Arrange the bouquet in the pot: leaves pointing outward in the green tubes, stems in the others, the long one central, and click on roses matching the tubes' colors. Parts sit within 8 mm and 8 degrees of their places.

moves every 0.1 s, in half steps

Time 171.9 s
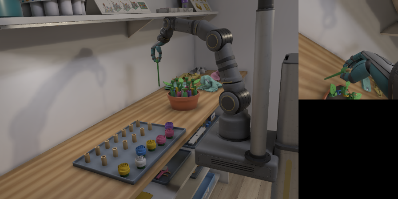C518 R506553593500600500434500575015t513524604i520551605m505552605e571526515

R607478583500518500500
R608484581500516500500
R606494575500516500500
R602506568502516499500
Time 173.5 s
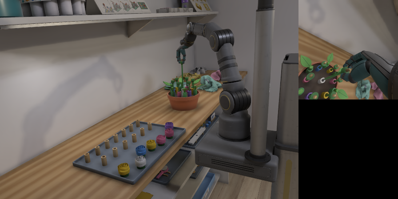C518 R543562618500600501451500587015t513524604i520551605m505552605e575527521

hold
R498504501
hold
hold
hold
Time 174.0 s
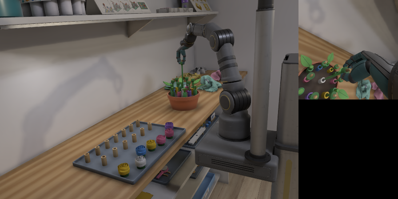C518 R543563618500600501451500587015t513524604i520551605m505552605e575527521

R500506497
R499512496499500498500
R499516496
R499516498
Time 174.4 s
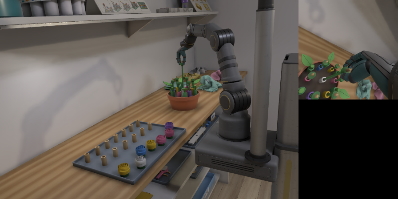C518 R543565618501600500451500587015t513524604i520551605m505552605e576527521

R500516500
R501516502
R500514500
R498512501
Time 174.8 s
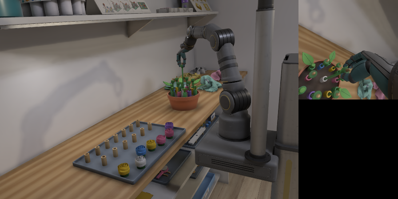C518 R544567618501600500451500587015t513524604i520551605m505552605e576527520

R498506501
hold
hold
hold
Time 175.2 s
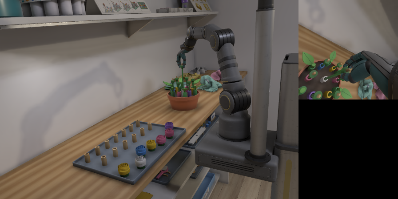C518 R543568618501600500451500587015t513524604i520551605m505552605e576527520

R500508500t502520493i498490497m500491496
R500518500t503530486i497485494m499486493
R500528500t503531486i497484494
R498532501i497483493m499485493
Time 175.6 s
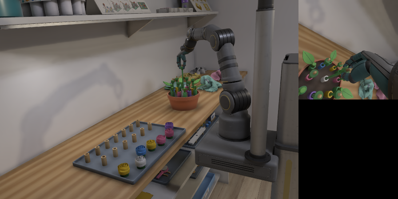C518 R543571618501600500451500587013t512526604i521551605m505552605e576526520

R498532501m500484493
R500528500t503523491i496488495m500488495
R500520500t502508498i498497499m499496499
R500512500t501500500i499501500m499500500
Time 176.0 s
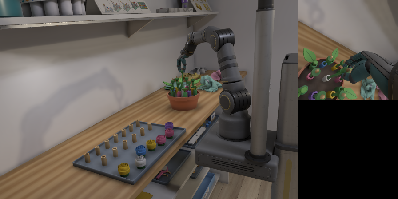C518 R543576618501600500451500587014t511525604i521551605m505552606e576526520

Rt501499500i500502500m499501500
R498498501t500499500i500502500m500502500
R498484501t500499500i500503500m500503500
R497466500t501495500i500507500m500506500
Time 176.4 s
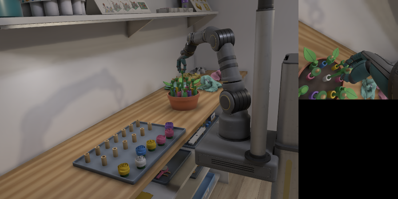C518 R543576618501600500451500587018t511523604i521553606m504554606e576526520

R497458495500502500500t501493500i499508500m500507500
R488460486500504500500t501499500i499502500m501501500
R474478467500512497500t500496500i499505500m501504500
R456498445502522496500t500491500i499509500m501509500
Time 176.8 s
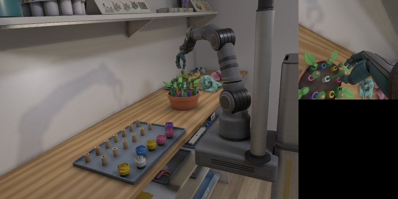C518 R542569616501600500453500588029t512518604i520560606m505560606e576526518

R442524421503534493500t500488500i500512500m500512500
R433540405504540492500
R432550396503544490500
R434554392503546490500
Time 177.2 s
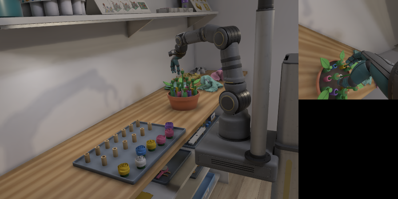C518 R531575601506600501473500596051t512507604i520571606m505571606e577523508

R440556390500548490500
R445556390503548490500
R451556388500548490500
R457556386500548490500
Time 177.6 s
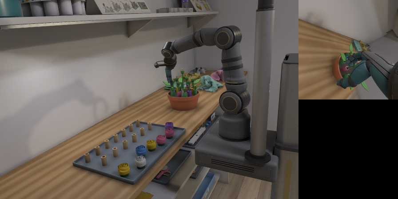C518 R521585581512599500501500600052t512507604i520572606m505572606e577523505

R463558384499548491500
R469558383499548491500
R475558381498546490500
R479558380496546491500
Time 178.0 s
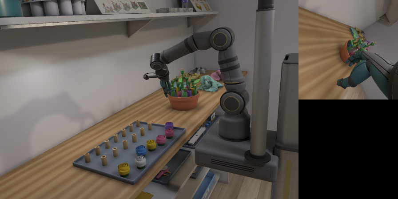C518 R516595561517599495529500596052t512507604i520572606m505572606e571524505

R484554384496544491500
R489552390494542492500
R493546403494538492500
R497542416494534495500
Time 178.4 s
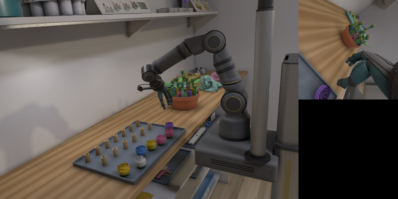C518 R513604541520597489552500586052t512507604i520572606m505572606e563526506

R502538433495528496500
R502532447496522498500
R502528464
R501522477499506498500
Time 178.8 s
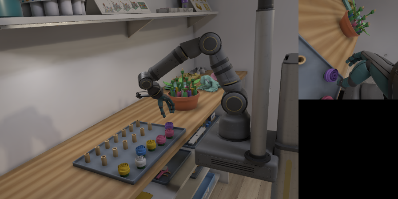C518 R513610530520597484563500577052t512507604i520572606m505572606e559528506

R500518490499502498500
R500514497
R500512500
R501512502e497504510
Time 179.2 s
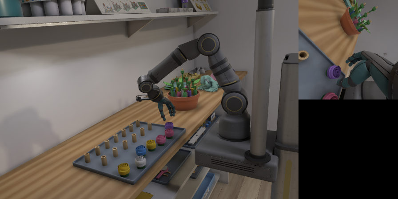C518 R513613529520597484564500577052t512507604i520572606m505572606e557528506

R500510503
R500508503
R500504503
hold
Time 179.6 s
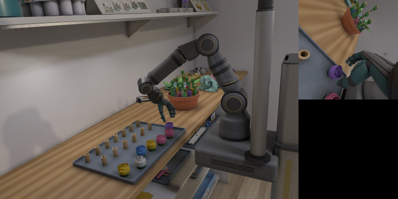C518 R513614529520597483564500577052t512507604i520572606m505572606e556529508

hold
hold
R501512502
R501524502
R498536501
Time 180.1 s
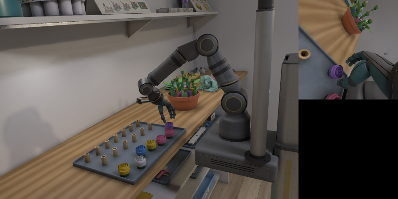C518 R513616529520597483564500577052t512507604i520572606m505572606e556529508

R498538501
R500534500
R501526502t500504500i500498500m500497500
R501516502t500506500i500496500m500495500
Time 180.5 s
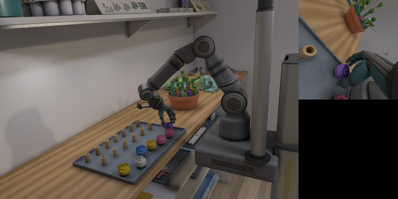C518 R513622529520597483564500577051t512507604i520571606m505571606e553531509

R501510502m500495500
Rt500505500i500495500m500494500
Rt500504500i500495500m500494500
Rt501500500i500495500m500499499
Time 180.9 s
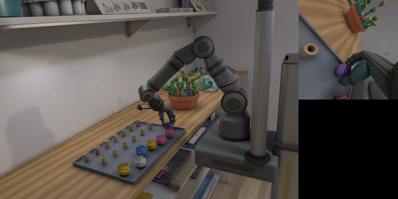C518 R513624529520597483564500577040t512512604i520566606m505565606e552531509

Rt500499500i500494500
Rt500506500i499497500m500496499
Rt501520496i499492498m500489497
Rt502526494i499490498m500488497
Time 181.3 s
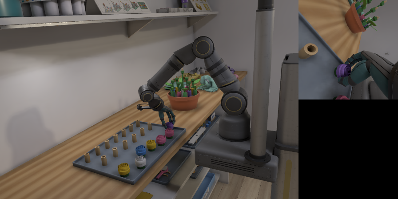C518 R513624529520597483564500577038t512513605i520563606m505563605e552531509

R500496503
R501484504i498489497m500487496
R501466512
R503448532
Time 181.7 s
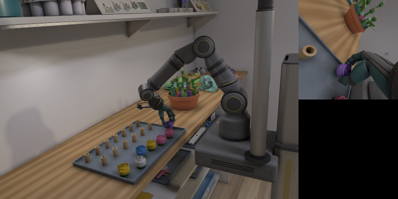C518 R513622529520597483564500577037t513514604i520563605m506564605e553531509

R506436557
R513432584
R516430599
R521432610500500500500
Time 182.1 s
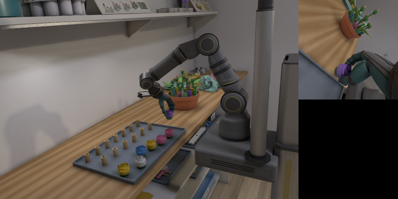C518 R515610541520597483564500577037t513514604i520563605m506563605e559528510

R525434612
R532436612
R538436610t502525493i499488498m499486496
R541436608t502524494i499489498m499487496
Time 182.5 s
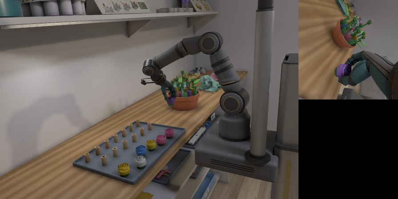C518 R520599560520596483564501577037t513514604i520563605m505563605e562528512

R546436607
R551436604t501525494i499488498m500486496
R556436600
R561436597t501524494i499489498m500487496
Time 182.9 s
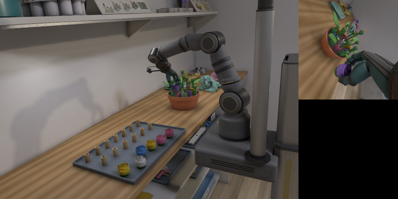C518 R529588578520597483564501577036t512514604i520563605m505563605e564528515

R563438593
R564442587
R562446578
R557454567
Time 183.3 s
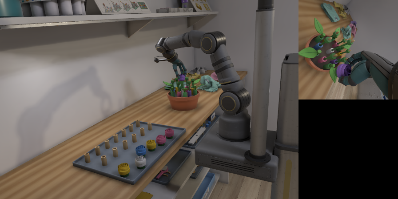C518 R540577593520596483564501577036t512514604i521563605m505563605e565528519

R552462556
R545472547
R536480538
R527490528
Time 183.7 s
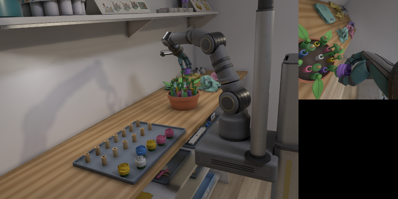C518 R548572602520597483564500577036t512514604i521563605m505563605e566529522

R518498519
R510506510
R503510505
R501512502
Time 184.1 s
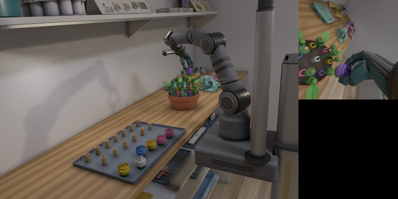C518 R551572605520597483564500577036t512514604i521563605m505563605e566530523

R500512500
R500510500
R499508498
hold
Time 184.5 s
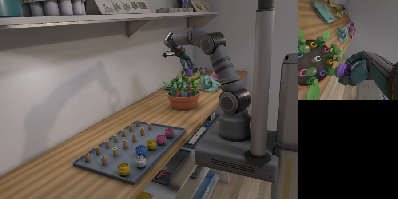C518 R551574604520597483564500577036t512514604i521563605m505563605e567529523

R498504501
hold
hold
hold
R498506501
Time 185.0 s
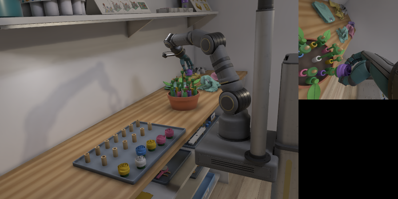C518 R551575605520597483564500577036t512514604i521563605m505563605e566530523

R498512501
R498520501
R498524501
R500526500
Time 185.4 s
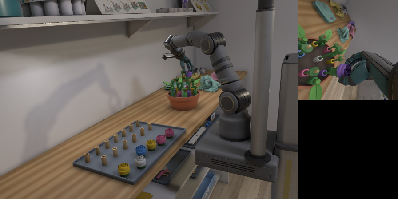C518 R551577605520597483564500577036t512514604i521563605m505563605e566530523

R500524500
R500524500
R500524500
R498520501
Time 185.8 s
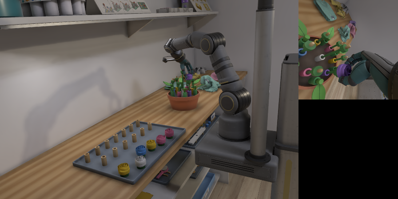C518 R551581605520597483564500577036t512514604i521563605m505563605e566530523

R498518501t503525494i498488498m500486496
R498516501t504528492i498487497m500485495
Rt505531490i498486497m499483495
R498506501t505533489i499485496
